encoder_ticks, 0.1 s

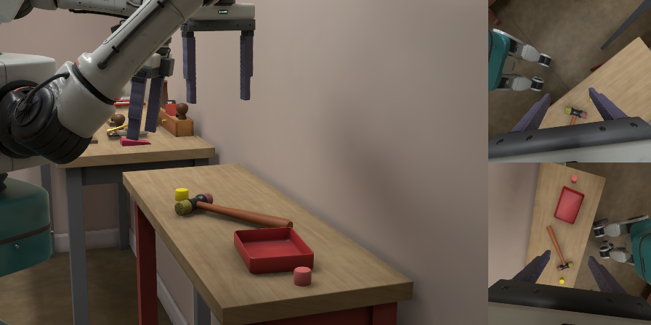R joints 146 33 -125 87 -46 95 -22, 442 -210 267, 0 0 -100, -89 45 0, 96. L joints 129 -1 -121 68 -42 92 -9, 460 20 173, -10 13 -99, 89 46 -3, 97. Torso joints 323. Base. Camera -563 -1091 442, 76 62 -22, 63 -77 0
3710,2425,631,3038,1525,3132,1800,96,3515,2040,676,2820,1567,3089,1947,97,323,0,0,2048

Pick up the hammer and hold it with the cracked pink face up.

3715,2415,611,3027,1533,3124,1887,96,3515,2008,645,2784,1603,3086,2033,93,323,0,0,2048
